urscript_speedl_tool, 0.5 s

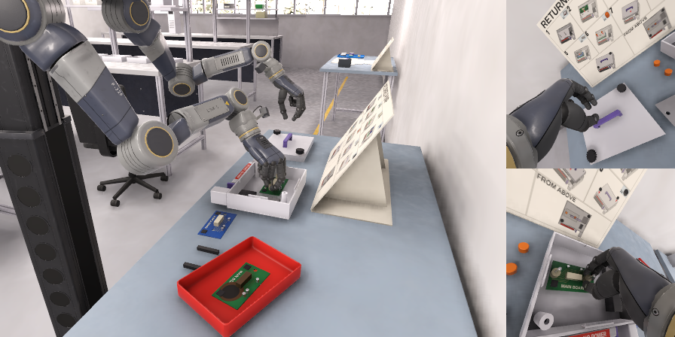R 52 416 810, 3 100 -3, 77 -4 -63, 7, tips 16 35 124, 24 58 125, 6 56 125, -10 43 56, -22 42 51. L 132 320 1144, 0 100 0, -95 0 32, 16, tips 15 -32 124, 24 -62 126, 6 -62 125, -10 -40 66, -21 -39 60. Base. Camera 447, 0 42 91, 100 -1 0

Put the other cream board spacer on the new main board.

speedl(in_tool([0.000, -0.001, 0.001, 0.00, 0.00, 0.00]), a=5) # right
rq_move(200) # right
set_thumb([0.000, -0.026, 0.004]) # right
set_index([0.002, 0.023, 0.002]) # right
set_middle([0.000, 0.028, 0.004]) # right
set_ring([-0.001, -0.001, 0.004]) # right
set_little([0.000, 0.000, 0.000]) # right
speedl(in_tool([0.000, 0.000, 0.000, 0.00, 0.00, 0.00]), a=5) # left
rq_move(213) # left
set_thumb([0.000, 0.000, 0.000]) # left
set_index([0.000, 0.000, 0.000]) # left
set_middle([0.000, 0.000, 0.000]) # left
set_ring([0.000, 0.000, 0.000]) # left
set_little([0.000, 0.000, 0.000]) # left
set_base([0.000, 0.000, 0.000])
